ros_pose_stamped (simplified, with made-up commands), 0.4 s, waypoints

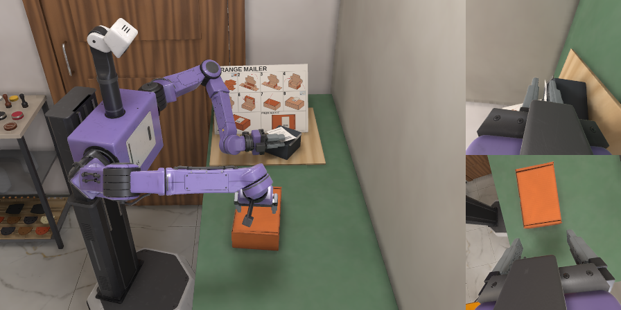R 579 -195 1040, -7 45 -89, 98 17 1, 92. L 558 349 906, 90 43 -6, -5 -3 -100, 21. Base. Camera 804 -1180 2000, -23 77 -60, 96 26 -3
right_pose: {position: {x: 0.5793, y: -0.1951, z: 1.0397}, orientation: {x: -0.625, y: -0.745, z: -0.151, w: 0.176}}
right_gripper: {position: 0.0919}
left_pose: {position: {x: 0.5582, y: 0.3486, z: 0.9056}, orientation: {x: -0.615, y: 0.387, z: -0.367, w: 0.581}}
left_gripper: {position: 0.0211}
base: {forward: 0.0000, left: 0.0000, turn_left: 0.000}

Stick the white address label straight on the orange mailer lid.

right_pose: {position: {x: 0.5817, y: -0.1932, z: 1.0391}, orientation: {x: -0.625, y: -0.745, z: -0.150, w: 0.177}}
left_pose: {position: {x: 0.5616, y: 0.3517, z: 0.8881}, orientation: {x: -0.676, y: 0.289, z: -0.304, w: 0.605}}
left_gripper: {position: 0.0260}
base: {forward: 0.0000, left: 0.0000, turn_left: 0.001}
